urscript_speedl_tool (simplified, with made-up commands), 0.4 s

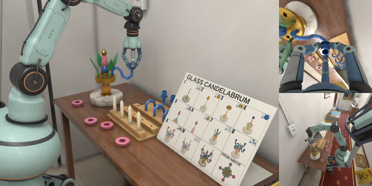R -41 460 1506, -3 100 0, 91 3 -41, 23, tips 0 -20 146, 16 9 146, -16 9 147. Base. Camera 669, 0 38 93, 100 1 0

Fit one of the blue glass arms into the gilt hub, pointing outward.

speedl(in_tool([0.000, -0.001, 0.001, 0.00, 0.00, 0.00]), a=5)
rq_move(174)
set_thumb([0.000, -0.021, 0.001])
set_index([0.024, 0.015, 0.001])
set_middle([-0.023, 0.013, 0.001])
set_base([0.000, 0.000, 0.000])
